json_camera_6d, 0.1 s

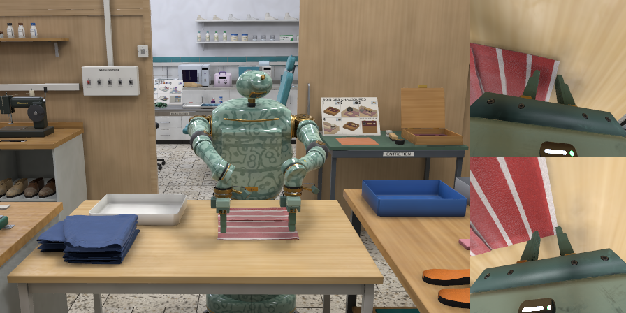R -41 259 1747, 0 98 22, -1 22 -98, 32. L 208 254 1747, -1 98 22, -1 22 -98, 32. Base. Camera 1490, -1 -97 -23
{"right": {"position": [-0.041, 0.259, 1.747], "rotation": [1.000, 0.000, -0.015, -0.014, 0.217, -0.976], "gripper": 0.032}, "left": {"position": [0.208, 0.254, 1.747], "rotation": [1.000, 0.009, -0.011, -0.013, 0.217, -0.976], "gripper": 0.032}, "base": [0.000, 0.000, 0.000]}

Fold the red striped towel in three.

{"right": {"position": [-0.040, 0.279, 1.750], "rotation": [1.000, 0.000, -0.014, -0.014, 0.217, -0.976], "gripper": 0.032}, "left": {"position": [0.208, 0.278, 1.751], "rotation": [1.000, 0.008, -0.012, -0.013, 0.215, -0.976], "gripper": 0.032}, "base": [0.000, 0.000, 0.000]}
